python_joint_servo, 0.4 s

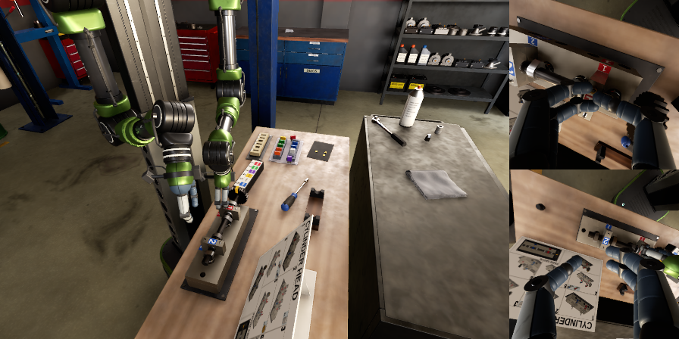R joints -7 -7 125 -26 -87 -144, 447 -220 1110, 0 0 -100, -82 57 0, 35, tips 0 -27 146, 12 25 147, -12 25 147. L joints -46 1 87 0 -112 -2, 339 -50 919, 18 -21 -96, -65 71 -27, 0, tips 0 7 128, 12 -11 132, -12 0 126. Torso joints 838. Base. Camera 907 -402 1599, -59 52 -62, 68 73 -2
right.servo_j([-0.130, -0.121, 2.188, -0.447, -1.518, -2.505])
right.gripper.move(0.035)
right.move_thumb(0.000, -0.027, 0.146)
right.move_index(0.012, 0.025, 0.147)
right.move_middle(-0.012, 0.025, 0.147)
left.servo_j([-0.803, 0.010, 1.516, 0.000, -1.950, -0.026])
left.gripper.move(0.000)
left.move_thumb(0.000, 0.007, 0.128)
left.move_index(0.012, -0.011, 0.132)
left.move_middle(-0.012, 0.000, 0.126)
torso.move(0.838)
base.move(0.000, 0.000, 0.000)

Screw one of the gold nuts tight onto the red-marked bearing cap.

right.servo_j([-0.128, -0.124, 2.191, -0.446, -1.517, -2.506])
left.servo_j([-0.836, 0.018, 1.512, -0.367, -1.749, -1.058])
left.move_thumb(0.000, -0.010, 0.115)
left.move_index(0.012, 0.010, 0.117)
left.move_middle(-0.012, 0.006, 0.121)
base.move(0.000, 0.000, -0.001)
